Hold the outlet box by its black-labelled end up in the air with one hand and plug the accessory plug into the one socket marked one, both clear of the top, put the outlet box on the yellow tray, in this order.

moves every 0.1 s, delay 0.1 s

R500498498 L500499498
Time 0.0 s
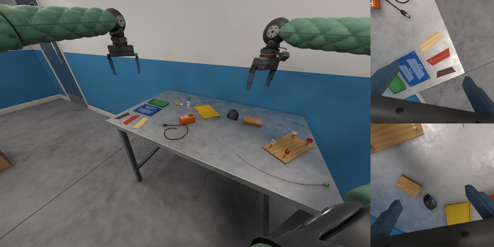C534 R591551402500600500407500464110e671508304 L424540428500600500407500464110e375502312

R494502500500502500500 L503503498500503500500
R486508502500505500500 L509509498500507500500
R477513504500509500500 L515517498499512500500
R470517507500512500500 L520523497499516501500
R466519509499513500500 L523525497499518501500
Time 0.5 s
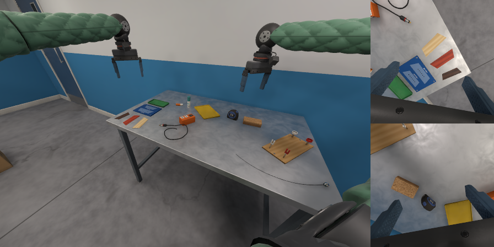C534 R580558405500600499402500479110e665501309 L431549428499600499401498484110e375506314

R465518510500513501500 L523523497500518500500e511514514
R465517510500513501500 L523523496500518500500e511513513
R465516511500513501500 L522522494499518501500e511515513
R465515512500513501500 L521523494499518501500e511517514
R465515513500513501500 L520523495499518500500e511517514
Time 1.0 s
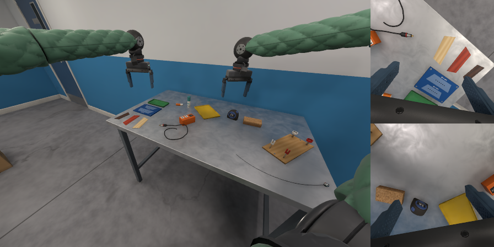C534 R561568412499600498400499503110e650488321 L444563426497600498402497519110e378512318

R465515513500513501500 L519522495499518500500
R466514513500513501500 L519521494499517500500
R467513513500513500500 L518522494499518500500
R467513513500514500500 L517521494500518501500
R467512513500514501500 L516521494500518501500e511515511
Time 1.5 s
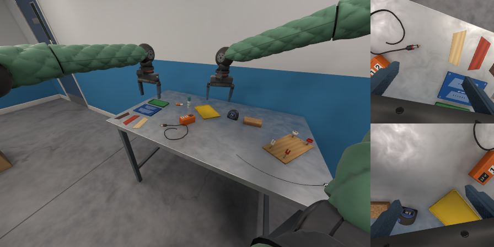C534 R545576419499600497403500525110e631480334 L453574424495600497412497547110e380519322

R469512513500513501470e472510531 L515520494499518500460e511514511
R471512513500513501500e477517532 L515520494499518500460
R472512513500513501500e479520532 L514520494499518501460
R473512512500513501500e478518530 L513520494499518501460
R474512511500513500500e476516528 L511519495499518500468
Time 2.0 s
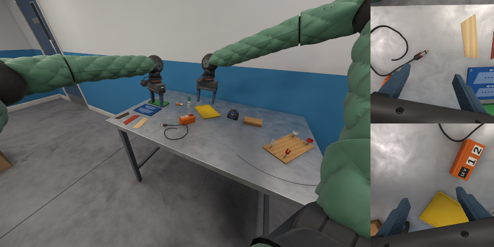C534 R530584427497600497413499549080e620485347 L461586421493600497433497574070e383524325

R476512510500513500500e478518526 L510518495499518500500
R478512510500513501500e479517524 L509518495500518501500
R480512509500513501500e477512521 L509518495500518501500
R483511508500513500500 L507517495499518500500
R484512506500514500500e479512518 L506517495499518500500
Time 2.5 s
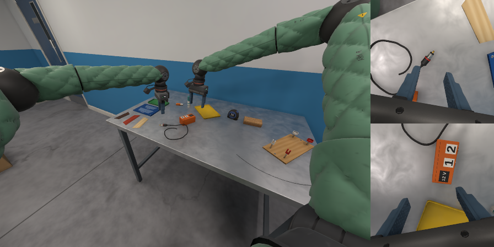C534 R518592433496600497429500571080e610489356 L466598419491600498465499594042e384529327

R486512505500513501500e487520519 L505517496499517500500
R490514504500513501500e490520518 L505517497499518501500
R493514504500513501500e487514515 L503516498499518501500
R495512502500511500500e486509512 L501513498500515500500
R497508499500509500500 L499510498500512500500
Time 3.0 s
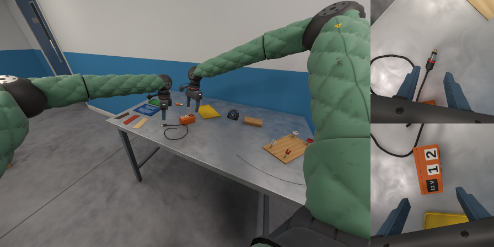C534 R513600435495600497447500585080e606494360 L468607418490600500496500600042e385535329

R498504498500505500500 L499505498500507500500
R500501499500502500500 L500501498500503500500
hold
R500498499
hold
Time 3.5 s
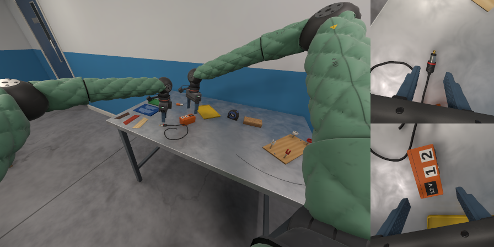C534 R513601435494600497450500587080e606495361 L468608418490600500501500600042e385536329

hold
R499497498
R499496498 L499497498
R499496498
R499497498
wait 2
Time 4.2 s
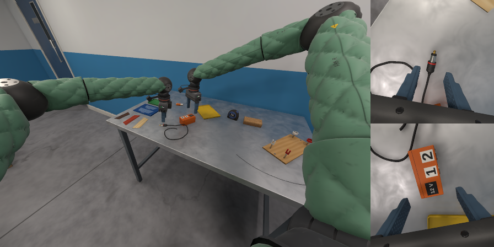C534 R513601435494600497450500587080e606494361 L468608418490600500501500600042e385536329

R501507498 L501502498
R503517498501500499500 L503506498500499501500
R503526498501500498500 L504514498
R502529499 L503519499
R501526498 L500520499e506516505
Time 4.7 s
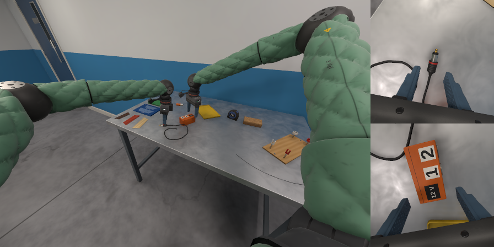C534 R514613435496600497450500587080e604497363 L470615418489599500500500600042e386539330

R500520498 L499517498e507511505
R500511498 L499510498e505512504
R500507498 L499506498e505511504
L499503499
L500500499
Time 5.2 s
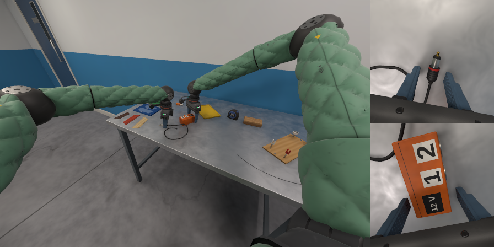C534 R514618435496600498450500587080e603500365 L469620418489599500500500600042e386541330

hold
R500498499501500499460 L500498499500500500460
R500498499501500499460 L499498499500500500460
R499498499500500500460 L499498498500500500460
R500498499500500500460 L499498498500500500468
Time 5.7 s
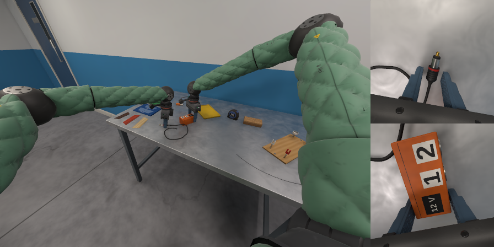C534 R514618435497600498450500587050e602500365 L470620418489599500500500600017e386542330

R500498498500500500490 L500498499
R500498498500500500490
R499498499500500500490
hold
hold
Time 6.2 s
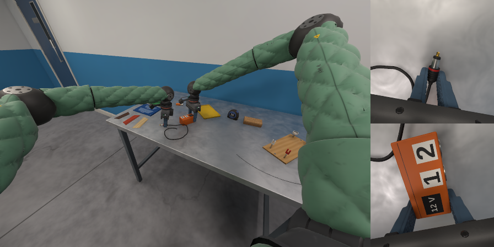C534 R514618435497600498450500587050e602500365 L470620418489599500500500600016e386542330

hold
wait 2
R500492498500501501500 L500492499499499498500
R501485498500502501500 L502485499497496496500
R501478497500503502500 L504478500494494494500
R502476495501504503500 L507476503492492492500
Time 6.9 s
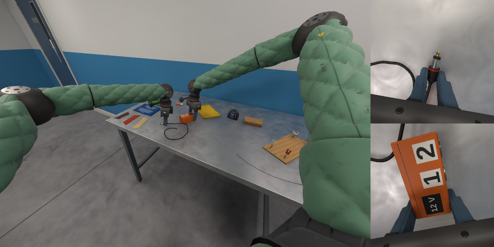C534 R515612434494600499453499588050e605498363 L471614418496600493493507600016e386542330

R504475494501505504500 L510475506491491490500
R506477492500506504500 L514475509490490489500e520511510
R507479491500506503500 L516476511489489488500
R508481491501506503500 L517478513490489489500
R508483490501506503500 L518479514490489489500
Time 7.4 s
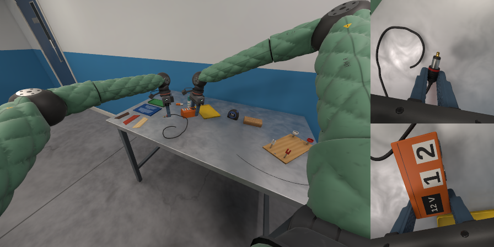C534 R519601430488599501464494593050e614494356 L479601425519595475478529593016e394545334

R509484489500506504500 L520480514490489488500
R509485489500506504500 L521482515489489488500e536516513
R509487489501506503500 L521483515490489489500e537514512
R509488489501506503500 L522483515490489489500e539515511
R509490489500505504500 L521485515490489488500e542517513
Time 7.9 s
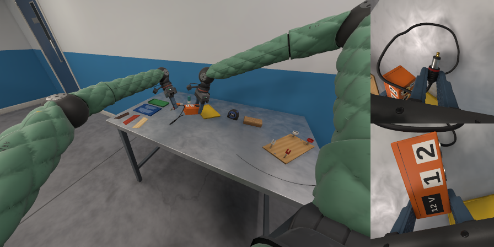C534 R523596425482598504474492596050e624492349 L490593433542583464469550581016e407551339

R507490491501505504500 L522485515490489488500e544516512
R507493491501506503500 L522487513490489489500e543516509
R506491492501506503500 L522488512490489489500e545514510
R506493492500506504500 L521488511490489489500
R505492493500506504500 L521488509490489488500
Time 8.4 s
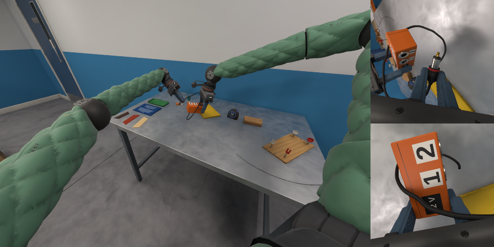C534 R527592422476597507485489598050e632493342 L502587441566564461467571562016e422557343

R504495494501506503500 L520491507490489488500
R502494496501506503500 L520490506489489488500
R502495497501506504500 L518491504489489488500
R501496498501506504500 L518492503489489488500
R498496500501506504500 L517492501490489489500
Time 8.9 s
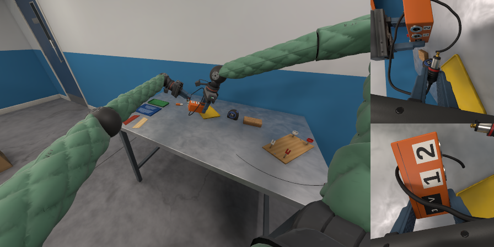C534 R528591420470595512499487599050e637493339 L513582446586538466475590537016e427566343

R497496502501506503500 L516492498490489489500e503528498
R496496503501506503500 L513493496490489488500e498536496
R494497504501505503500 L511495494491490489500e499538496
R494497504500504503500 L509496493492492491500
R495497503500503502500 L507496494494494493500
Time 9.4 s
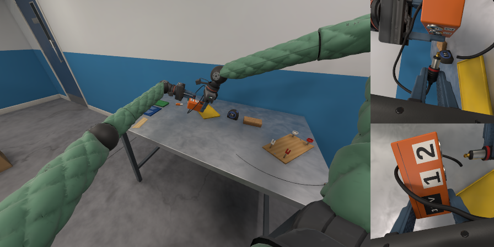C534 R526590423467593516508486599050e637493339 L520580445596518477486597519016e419583340

R497498502501502502500 L504497494496495495500
R498498500501501501500 L501497496
hold
hold
hold
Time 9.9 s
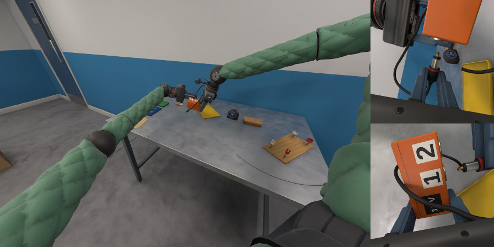C534 R526590424466593517510486598050e636492339 L521580444597513481490598515016e416587339

hold
R510495500500503497500 L490496495504500499500
R521492501500506494500 L479494491508500499500
R529488501499508491500 L468493489512500499500
R536487501499510488500 L463492488515500499500e474503492
R541487503500512487500 L460492487516501499500
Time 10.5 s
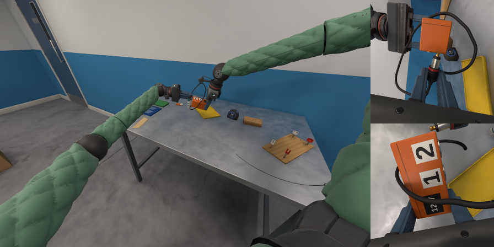C534 R540587425483597519521484596050e636486334 L507578439598515484491594534016e404590335

R540487503500511487500 L461491487516500499500
R541487503499511487500 L462492488515500499500
R540487503499510487500 L463492488515500499500e477504490
R533488502499509489500 L469493490512501500500
R523491500500506492500 L478494492509501500500
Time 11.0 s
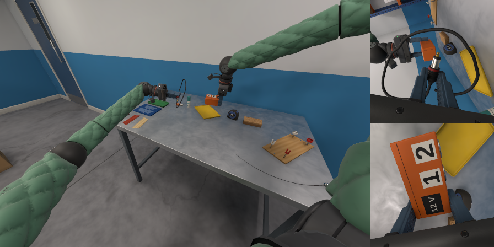C534 R560581427507598519534480592050e632475328 L488575434598518488492582557016e387593328

R512494500500503496500 L489496495
hold
R500498499
hold
hold
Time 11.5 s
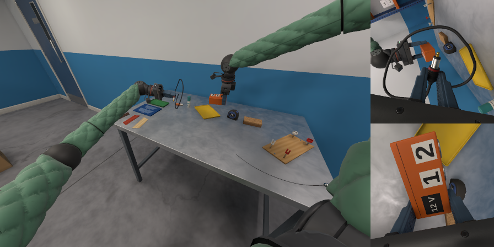C534 R562581427509598518535479591050e631474327 L487574434598518488492580559016e385594326

L499498498
hold
hold
hold
hold
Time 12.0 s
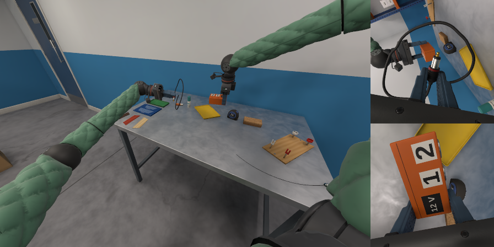C534 R562581427509598519535479591050e631474327 L487574434598518488492580559016e385594326

hold
hold
hold
hold
R489501490500499500500 L510499504497500500500
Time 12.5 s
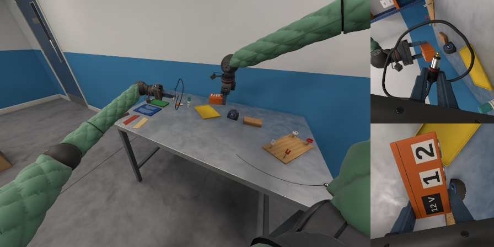C534 R562581427509598519535479591050e631474327 L487574434598518488492581559016e385594327

R478505481498498501500 L522500509492501500500
R468509474497497502500 L534500513488501500500
R463511470496497503500 L540500516485501500500e549485523
R460509470495496503500 L542500516483502501500
R461508472495496503500 L540500514483502501500
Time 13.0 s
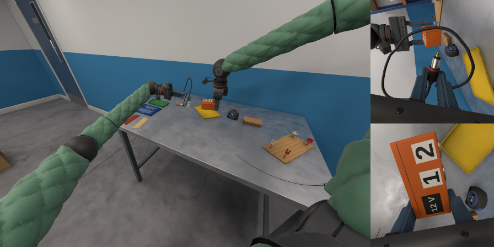C534 R543587413505599512530487594050e625472330 L507575443597514480493593535016e405588336

R464504478495496503500 L538500510483501500500
R468500485495496503500 L534500506482501500500
R474495495495496504500 L528499501482501501500
R481490505496496504500 L521498496484502501500
R488485514496496503500 L513498491489501500500
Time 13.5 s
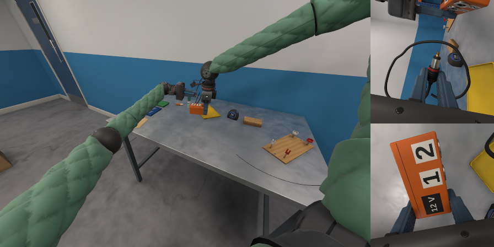C534 R529587409499600504524496597050e619473337 L522576445596509474493600506016e424584341

R494483520496496502500 L508498487493501500500e511510499
R498485519497497502500 L501498488
R500487515 L501499490
R501492508 L499497493
hold
